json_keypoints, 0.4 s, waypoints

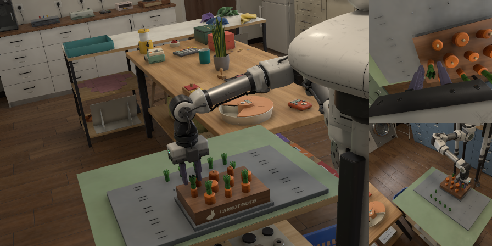R 695 165 130, 0 0 -100, -17 -98 0, 32. Base. Camera -287 671 784, 82 -42 -39, -50 -86 -12
{"arm": {"points": [695.8, 165.2, 250.0, 700.0, 190.7, 130.0, 690.9, 139.3, 130.1]}, "base": [0.0, 0.0, 0.000]}

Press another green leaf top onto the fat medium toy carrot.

{"arm": {"points": [817.1, 125.4, 254.1, 822.2, 150.1, 133.9, 813.1, 98.7, 134.3]}, "base": [0.0, 0.2, 0.000]}
